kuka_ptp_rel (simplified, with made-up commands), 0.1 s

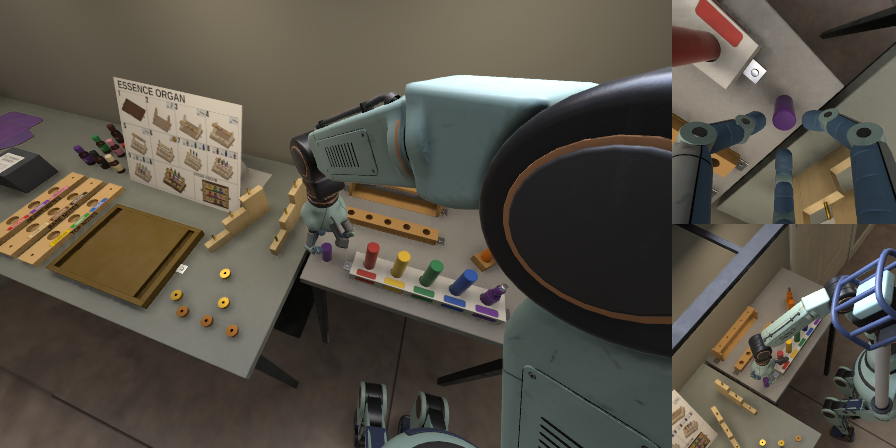R joints -39 19 100 -8 54 -50, 365 298 86, -1 -1 -100, -6 100 -1, 40, tips 0 -28 146, 25 14 147, -24 14 146. Torso joints 205. Base. Camera 49 223 594, 58 10 -81, 16 -99 0

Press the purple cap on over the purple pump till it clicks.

PTP_REL {A1 -0.04, A2 0.14, A3 0.03, A4 -0.03, A5 -0.17, A6 0.07}
GRIP(40.3)
